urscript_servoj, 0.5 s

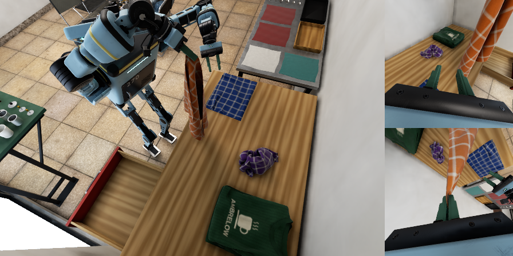R joints 162 17 -95 67 119 -77 165, 539 -16 1404, 50 41 -76, -85 40 -35, 2. L joints 122 76 -82 132 82 -43 14, 484 212 1150, 65 -57 -49, -71 -69 -14, 37. Torso joints 435. Base. Camera 897 -434 1852, -35 37 -86, 78 62 -5
servoj([2.8311, 0.2904, -1.6596, 1.1758, 2.0799, -1.3360, 2.8881]) # right
rq_move(250) # right
servoj([2.1241, 1.3331, -1.4268, 2.3087, 1.4338, -0.7506, 0.2446]) # left
rq_move(169) # left
set_torso([0.435])
set_base([0.000, 0.000, 0.0000])

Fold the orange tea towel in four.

servoj([2.8473, 0.3131, -1.6508, 1.2311, 2.0801, -1.3366, 2.9255]) # right
rq_move(255) # right
servoj([2.1247, 1.3362, -1.4259, 2.3134, 1.4326, -0.7512, 0.2470]) # left
set_base([0.013, 0.000, -0.0002])
